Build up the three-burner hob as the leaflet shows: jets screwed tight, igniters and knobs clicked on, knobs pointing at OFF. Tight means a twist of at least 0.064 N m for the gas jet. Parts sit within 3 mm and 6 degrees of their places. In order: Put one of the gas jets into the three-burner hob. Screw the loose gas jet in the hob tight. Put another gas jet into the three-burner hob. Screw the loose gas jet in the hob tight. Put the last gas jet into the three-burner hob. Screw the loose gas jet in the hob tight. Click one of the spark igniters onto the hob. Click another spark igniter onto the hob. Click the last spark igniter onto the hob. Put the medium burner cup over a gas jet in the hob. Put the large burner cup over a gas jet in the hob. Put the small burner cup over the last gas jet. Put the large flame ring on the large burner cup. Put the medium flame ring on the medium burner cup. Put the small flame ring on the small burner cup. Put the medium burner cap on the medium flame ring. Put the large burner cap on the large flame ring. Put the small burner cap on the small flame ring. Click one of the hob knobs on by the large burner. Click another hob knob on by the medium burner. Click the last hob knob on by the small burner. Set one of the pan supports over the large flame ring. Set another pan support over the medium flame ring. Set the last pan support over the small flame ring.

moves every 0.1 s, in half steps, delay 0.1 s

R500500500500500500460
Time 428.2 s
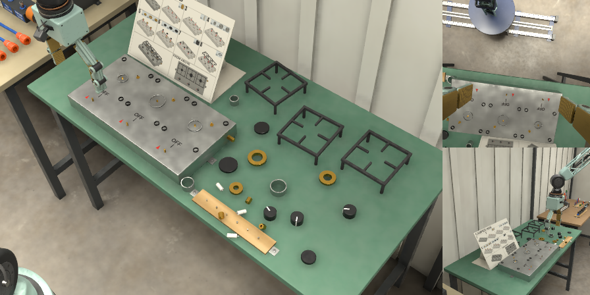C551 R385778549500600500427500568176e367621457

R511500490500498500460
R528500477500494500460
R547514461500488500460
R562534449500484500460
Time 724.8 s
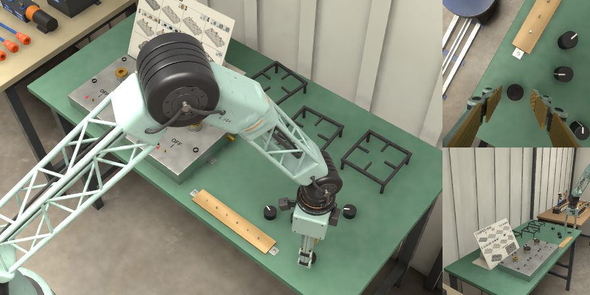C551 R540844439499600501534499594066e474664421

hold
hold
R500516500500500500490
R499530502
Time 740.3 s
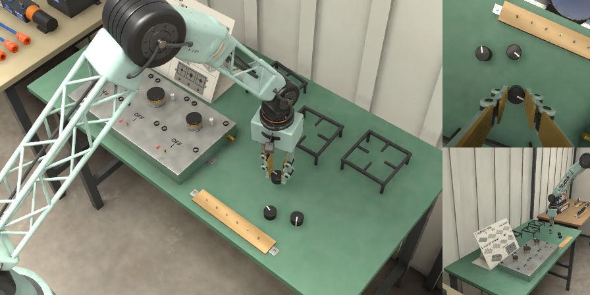C551 R520837500501600499413501550035e456662458

R403486551501536503500
R404488549500536504500
R404486549501536506500
R403488551501536506500
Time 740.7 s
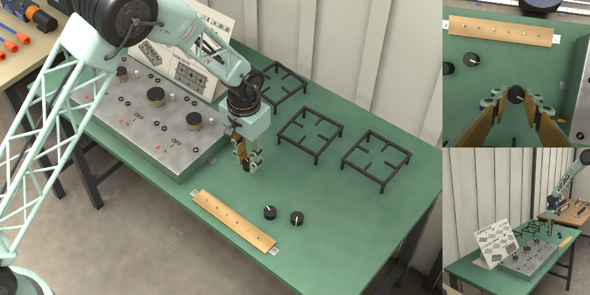C551 R499834511502600499429502571035e443656465

R404490549500534504500
R404488549501534503500
R404488549501536503500
R403486551502536504500
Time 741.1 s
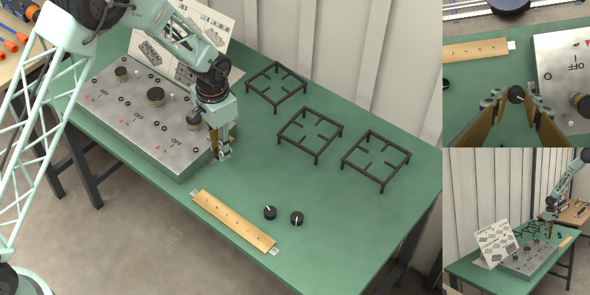C551 R478832521501600499450501587035e430651472

R405486552502536504500
R406488550501534503500
R406490550500534504500
R403488551501536506500
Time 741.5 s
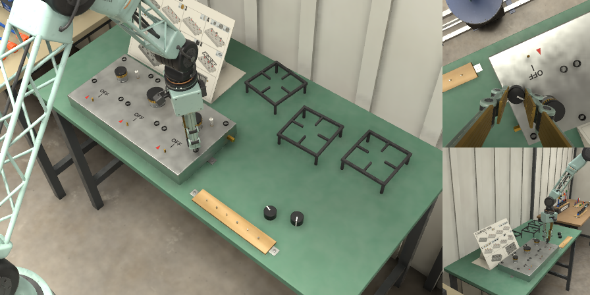C551 R458829532502600500476501597035e417647477

R403486551502536504500
R405486552502534504500
R405488552501534503500
R403488551501536503500
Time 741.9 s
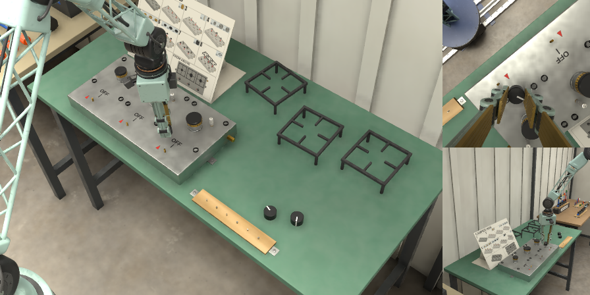C551 R437826542501600500502500600035e404645483

R403488551501536503500
R407490549502534504500
R416504545502532504500
R429518539502528504500
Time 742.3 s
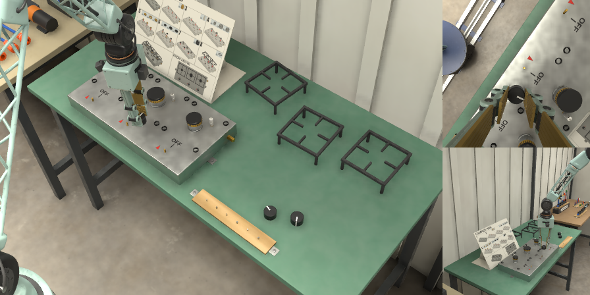C551 R416824553501600499529501596035e391644488

R456532527502516504500
R479538511
R496528502
hold
